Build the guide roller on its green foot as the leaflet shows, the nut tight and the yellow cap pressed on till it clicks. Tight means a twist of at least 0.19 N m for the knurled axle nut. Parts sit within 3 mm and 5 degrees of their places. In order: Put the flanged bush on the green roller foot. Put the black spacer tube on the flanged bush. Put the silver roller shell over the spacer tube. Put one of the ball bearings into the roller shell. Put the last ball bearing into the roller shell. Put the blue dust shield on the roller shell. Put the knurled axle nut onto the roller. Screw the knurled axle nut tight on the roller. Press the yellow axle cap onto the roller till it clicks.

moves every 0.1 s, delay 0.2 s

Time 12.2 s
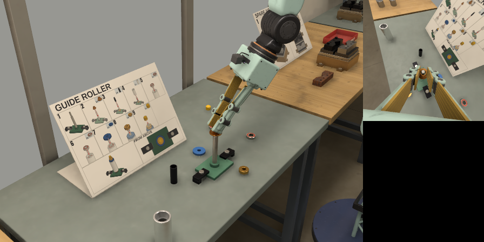C532 R525664511449584484469500595023e594477533

R501538501
R501541501
R501539500
R500530500
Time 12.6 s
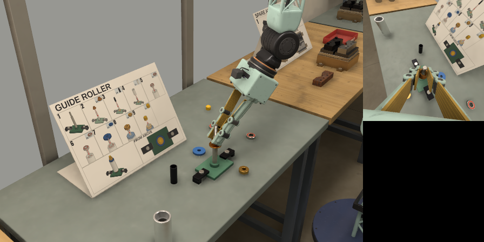C532 R525676511447584485470499595023e585488528

R500521500
R500512501
R500508501
hold
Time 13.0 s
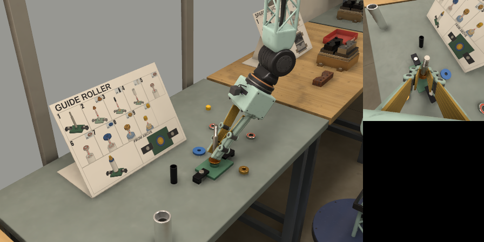C532 R525688511448584483470500595023e577499527

hold
hold
hold
R499504501500500499517
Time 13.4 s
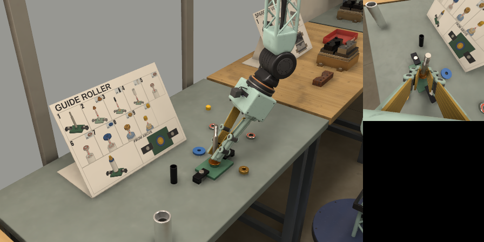C532 R525689511448584484470499595023e576500526

R499504500
hold
hold
R502498500
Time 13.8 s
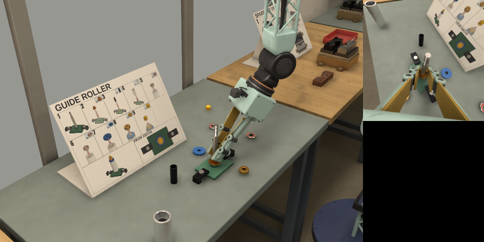C532 R525690511449584484470500595031e576501527

R508492503
R517484505
R528473509
R536467511
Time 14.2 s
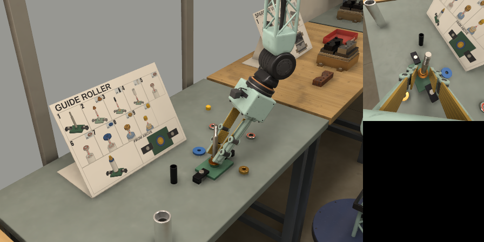C532 R526689511449585484470500595040e576500527

R540462512
R537460510
R523456505500499500500
R505454499
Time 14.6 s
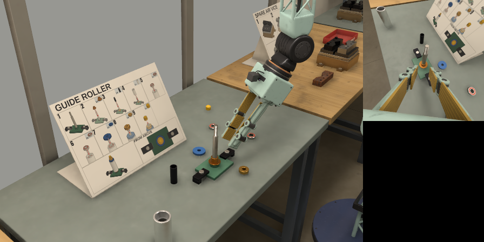C532 R538678515448584484470500595040e585487530

R482458491
R463465485
R453472482
R451474481500499500500
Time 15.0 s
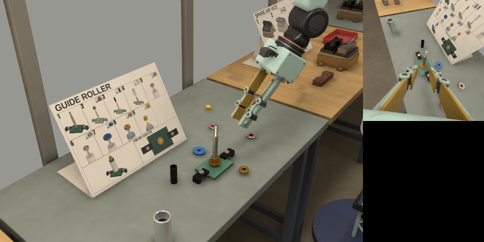C532 R543658516448584483469500595040e601470534

R451476480
R450482480
R450496480
R453512480499499502500
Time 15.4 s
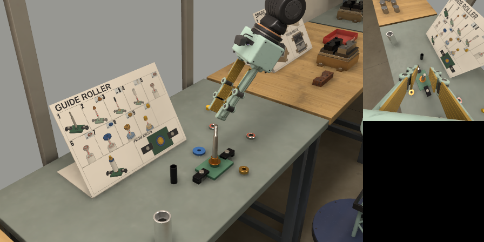C532 R524647508449585483469500595040e606465535

R461532483
R471545487
R480552490
R486553492
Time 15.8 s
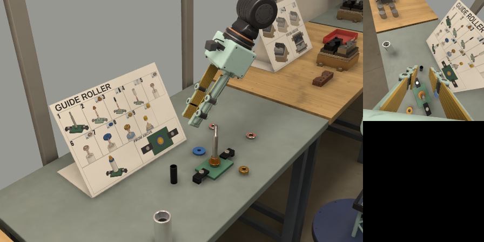C532 R505651500450585483468500595040e598474531

R491545494499499502500
R493535496
R496521498
R499512499
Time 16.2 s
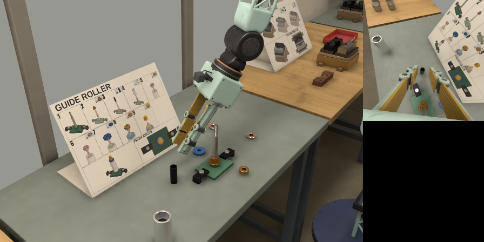C532 R498669496450585483468500595040e584491526

hold
hold
R500501500
hold
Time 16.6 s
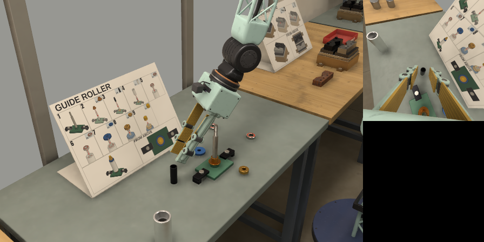C532 R496677495449584482467500594040e580496524

hold
hold
R496510499
R491521497
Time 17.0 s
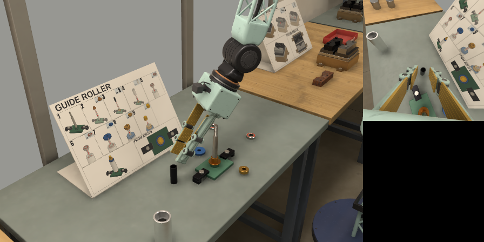C532 R496677495449584482467500594040e580496524

R489528496
R491525497
R496517499
R499510500
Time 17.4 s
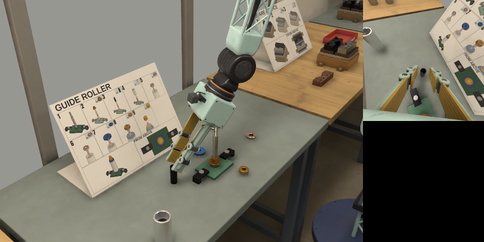C532 R493686494449584482467500594040e576503523

R501504500
hold
hold
R500500500500500500460
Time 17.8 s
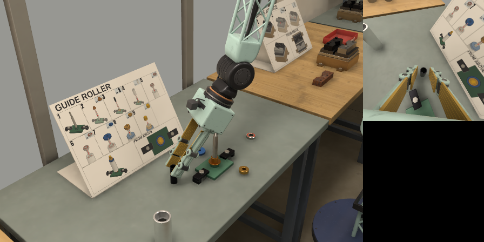C532 R492689494449584482467500594040e573507522

hold
hold
hold
hold
hold
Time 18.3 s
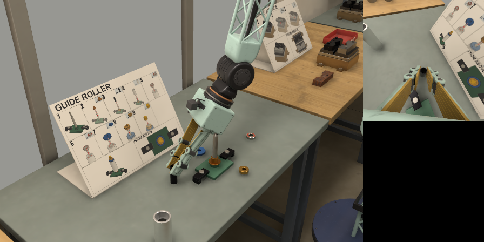C532 R492690494449584482467500594021e573507522

R503495501
R508487503
R514476505
R519466508
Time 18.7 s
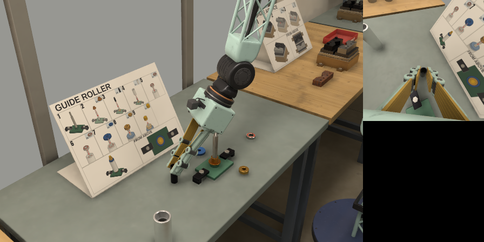C532 R493688494449584482467500594021e573507522

R521459510
R522455511
R521455511501501499500
R520454510
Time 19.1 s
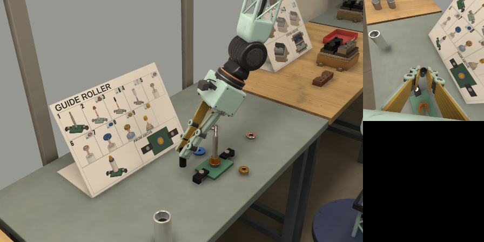C532 R501674498448583482467500594021e581494525

R521454511
R523455512
R527461514500501499500
R532469517
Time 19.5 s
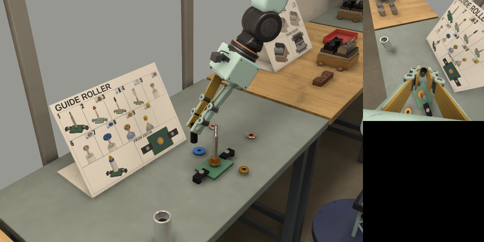C532 R510655503447583483468500595021e594477531

R531482517500501499500
R525495514
R517503509
R509504505501501498500
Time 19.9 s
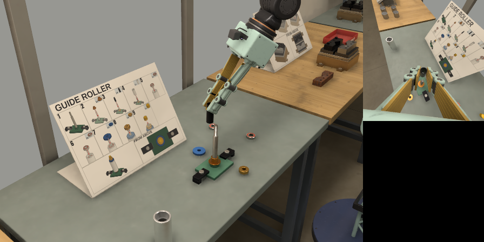C532 R521644509447583483469500595021e607464536

R505502502
hold
hold
hold
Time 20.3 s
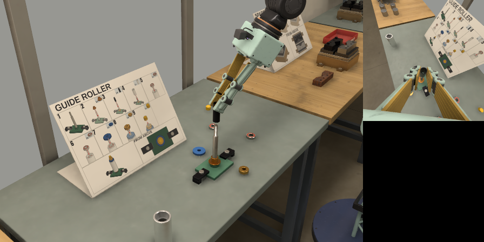C532 R526645511448584484470500595021e609463537

R500506500
R500514501
R500521500500500501500
R500524500
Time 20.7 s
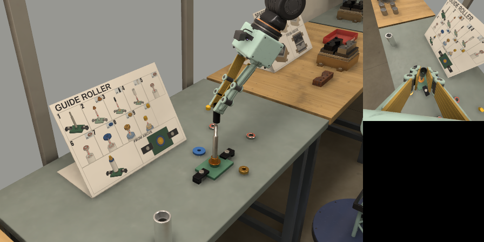C532 R526646511449584484470500595021e608463537

R500524500
R500524500
R500526500
R500529500
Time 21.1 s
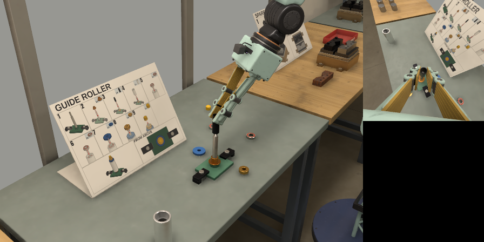C532 R526656511448584484470500595021e600470534

R500535500
R500537500
R500531500
R500521500500500500500
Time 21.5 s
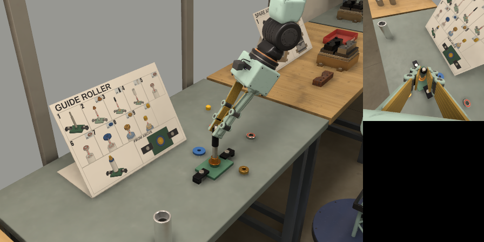C532 R526669511448584483470500595021e591480532

R501511500
R500507500
hold
hold
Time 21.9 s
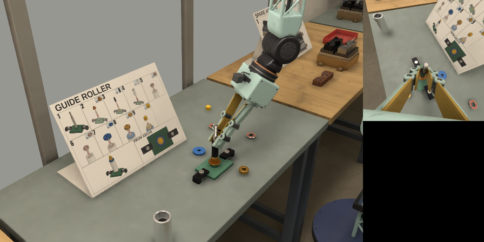C532 R526677511447584485471499596021e585489528

hold
hold
hold
hold
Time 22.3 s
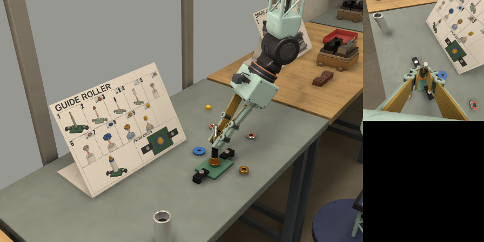C532 R526678511448584484470500595021e583490529

R500501500500500500516
hold
hold
hold
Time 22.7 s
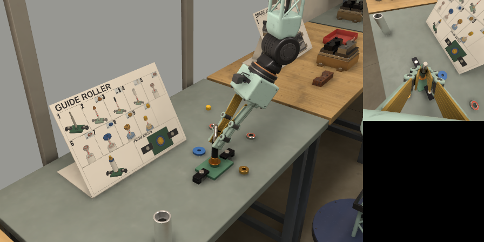C532 R526678511448583483470500595022e583490529

hold
hold
R504496501
R511489504
R521480507
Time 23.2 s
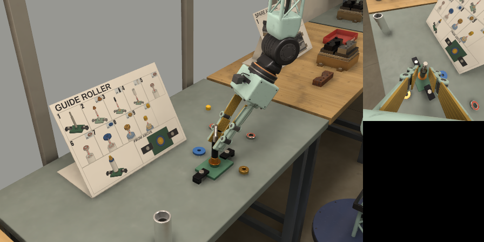C532 R526678511448584483470500595037e583490529

R531472509
R534466506
R532461500500498500500
R518465487500497500527
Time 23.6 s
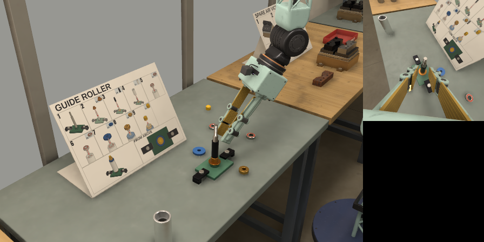C532 R532672513447583483470500595037e589483531

R497474470500496500500
R479485457500495500500
R471492454500494501500
R469494456499495501500
